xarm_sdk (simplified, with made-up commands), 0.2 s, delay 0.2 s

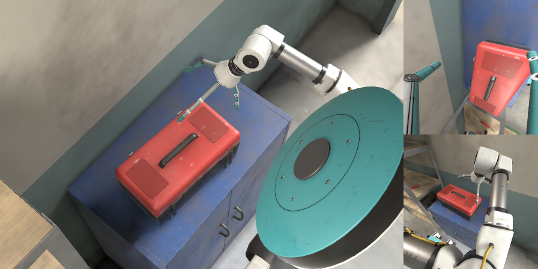R 518 -389 1215, 45 32 -84, -84 46 -28, 175, tips 0 -90 199, 120 69 177, -120 69 177. Base. Camera -60 296 2670, 29 -36 -89, -77 -63 0
arm.set_servo_cartesian([517.7, -388.6, 1214.5, -161.6, 28.3, -109.8])
arm.set_gripper_position(850)
arm.move_thumb(0.0, -90.0, 199.3)
arm.move_index(119.9, 69.3, 177.1)
arm.move_middle(-119.7, 69.4, 176.8)
base.move(0.0, 0.0, 0.0)

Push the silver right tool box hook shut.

arm.set_servo_cartesian([451.3, -397.5, 1239.2, -162.0, 28.2, -122.6])
arm.move_index(119.7, 69.3, 177.3)
arm.move_middle(-119.6, 69.4, 176.9)
base.move(-0.1, 0.1, 0.0)
